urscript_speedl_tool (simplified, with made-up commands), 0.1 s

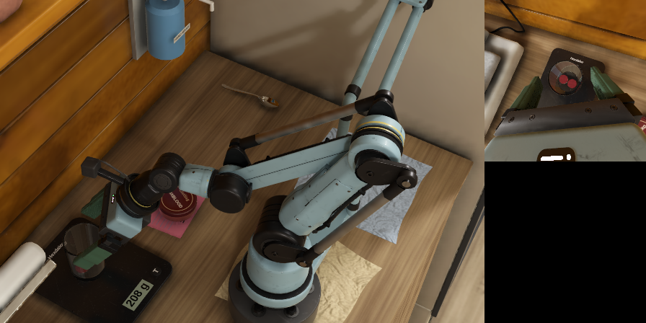R -211 1094 790, -64 77 -1, -1 0 100, 94. Camera 1206, 3 75 66, 100 -4 0

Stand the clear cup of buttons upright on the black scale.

speedl(in_tool([0.047, -0.003, -0.140, 0.00, 0.00, 0.00]), a=5)
rq_move(0)
